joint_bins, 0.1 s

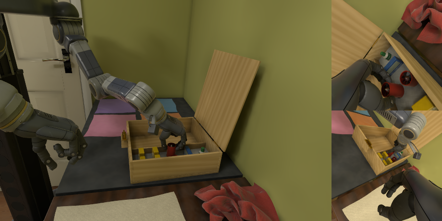R joints 84 31 -42 117 69 -115 -44, 334 -330 183, 0 0 -100, 71 70 0, 23, tips 16 28 125, 24 66 125, 7 66 125, -10 41 66, -21 39 59. L joints -36 54 -15 42 -26 -87 56, 576 -81 75, -6 22 -97, -96 -26 0, 26, tips 14 -26 124, 23 -66 125, 7 -66 126, -11 -43 56, -22 -42 51. Torso joints 563. Base. Camera 579 -656 469, -5 91 -40, 100 8 5

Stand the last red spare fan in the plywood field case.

128 128 128 128 128 128 128 60 128 128 128 128 128 128 128 128 128 128 128 128 128 128 128 128 128 128 126 128 129 129 29 128 128 128 128 128 128 128 128 128 128 128 128 128 128 128 128 128 128 128
